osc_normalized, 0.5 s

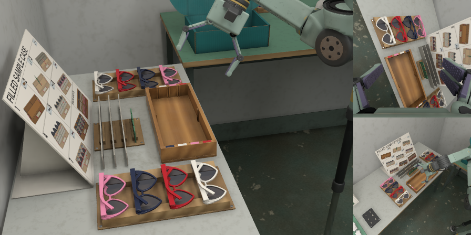R 605 206 251, 47 34 -82, 88 -11 46, 120. Base. Camera 583 1171 693, 8 -85 -52, -100 -7 -3

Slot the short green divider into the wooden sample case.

[0.244, -0.015, -0.290, -0.418, -0.173, 0.182, -1.00, 0.000, 0.000, 0.000]
